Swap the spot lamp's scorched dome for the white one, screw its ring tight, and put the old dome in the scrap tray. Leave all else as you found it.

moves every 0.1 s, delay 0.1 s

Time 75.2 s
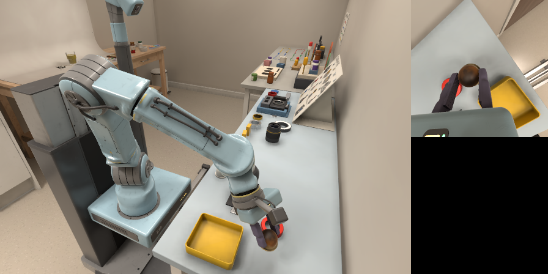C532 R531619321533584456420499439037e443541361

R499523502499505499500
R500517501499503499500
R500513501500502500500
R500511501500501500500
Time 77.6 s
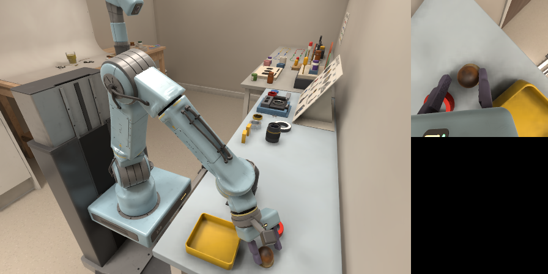C532 R531633322530582452415500448055e458539373

R498499499e501499505
R496495498
R496485502
R496473504
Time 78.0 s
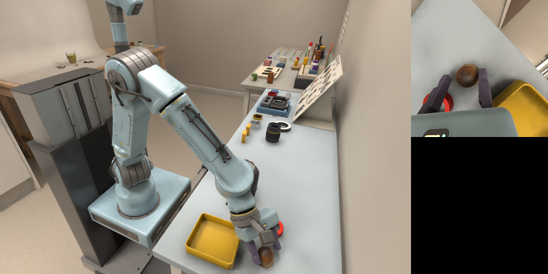C532 R530632321530583452415500448055e459539375

R497461504501501500500
R498453505501502501500
R497450511501503501500
R495455520501503500500
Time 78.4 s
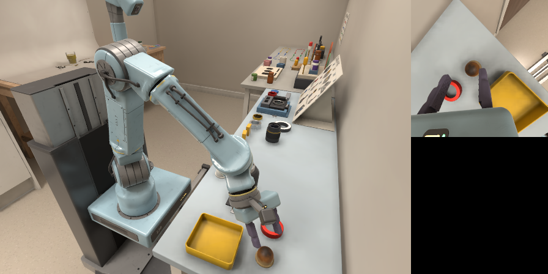C532 R528616323529583452414500449055e451535382

R490464531501504500500
R488473541
R486482547500503501500
R485490549501503501500
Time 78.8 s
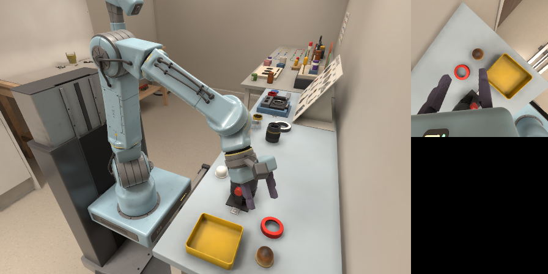C532 R525600336526584452412501453055e443531398

R485495550501503500500
R485497551501503500500
R485499551501503501500
R485502550501503501500
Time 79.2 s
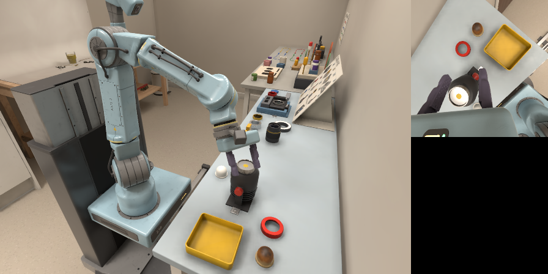C532 R518596359524584451410501457055e434531415

R485504550501503500500
R486508550501503500500e482506528
R486513549501503501500e485506522
R487521545501503501500e489505514
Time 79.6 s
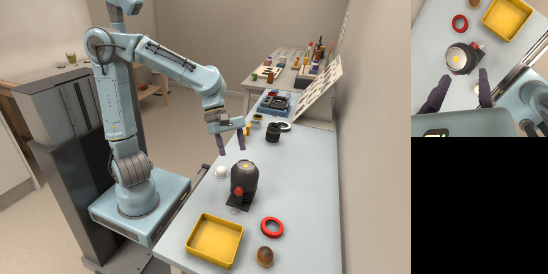C532 R512598381522585451408501461055e426533428

R489530539501503501500
R492535530501503500500
R494536519501503500500
R497532510
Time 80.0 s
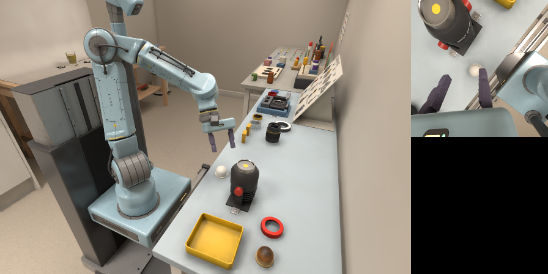C532 R508610398518585451406500465055e424535432

R499524504500501500500
R500515502
R500507501
R500502500501500500500e501500502
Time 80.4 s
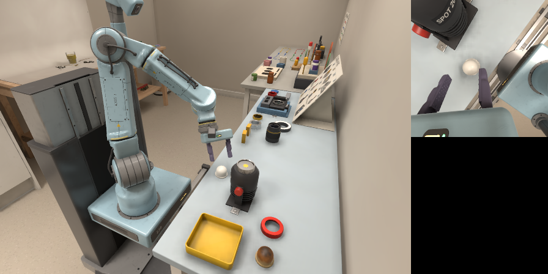C532 R507621401517585450405500467055e429534430

R500500500
hold
hold
hold
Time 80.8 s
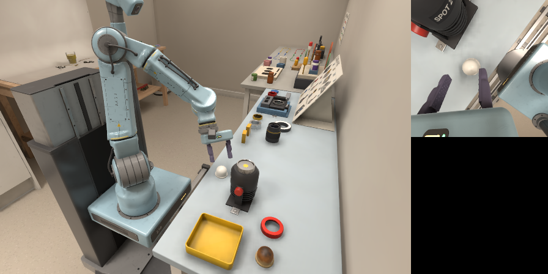C532 R507622401517585451405500467055e429534431

hold
R501510497
R503520495
R503524494
R503521496
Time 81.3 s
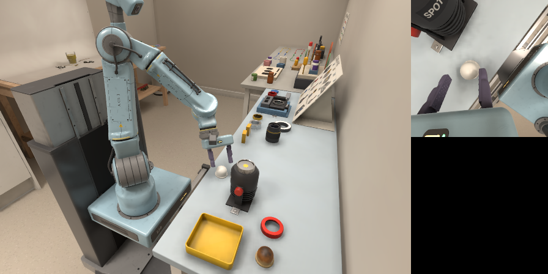C532 R507627399517585451405500467055e433533428

R504516498e518500494
R505510500e514501498
R503505500e508501501
Re503501501
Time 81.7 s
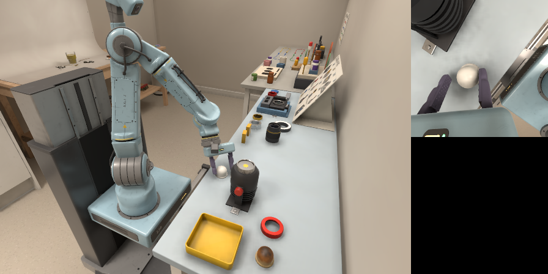C532 R509633398517585451405500467055e441533426

hold
hold
R500500500500500500481
hold
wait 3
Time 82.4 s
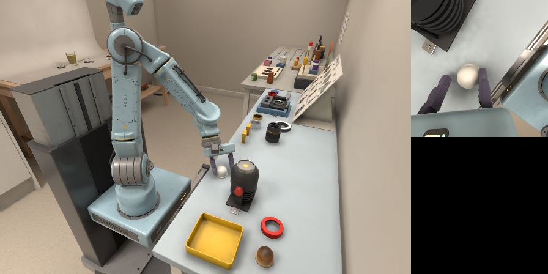C532 R509633398517585451405500467055e442533426

hold
hold
hold
R500496500
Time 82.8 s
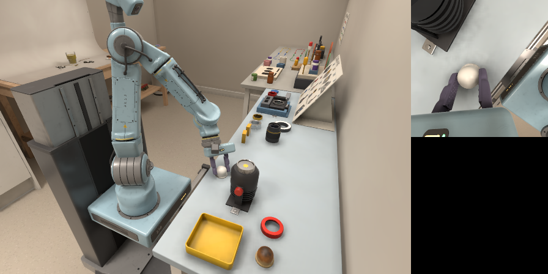C532 R509633398517585451405500467037e442533426

R500489500500499500500e491498490
R500484500500498500500e487498492
R500482500500497501500e483499500
R501479499501495501500e480501508
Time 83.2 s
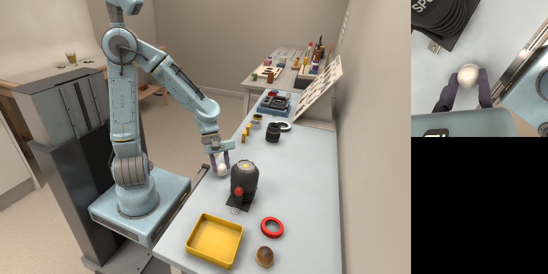C532 R509629398518585451406500466037e438532423

R501477499501494500500e478502510
R500476499500494500500
R501474497500493500500
R505463493501489500500
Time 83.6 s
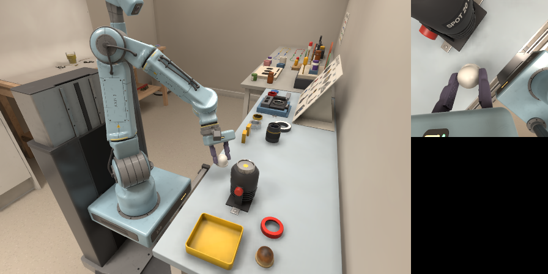C532 R509620398521586454409500458037e429533427

R508455487501485501500
R513458479500483500500
R518467470499483500500
R522479462499484500500
